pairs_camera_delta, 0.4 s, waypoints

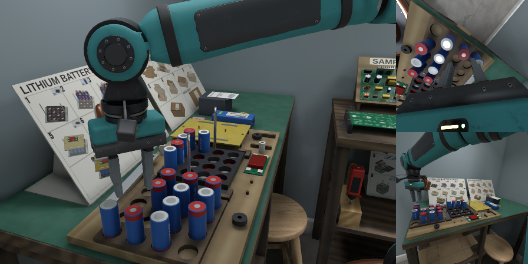R -109 89 527, 1 92 38, -89 18 -41, 40. Camera 1217, -1 -92 -38

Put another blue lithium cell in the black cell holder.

position x=-2 y=+45 z=+9 rotation rx=-0.4 ry=+0.2 rz=+0.1
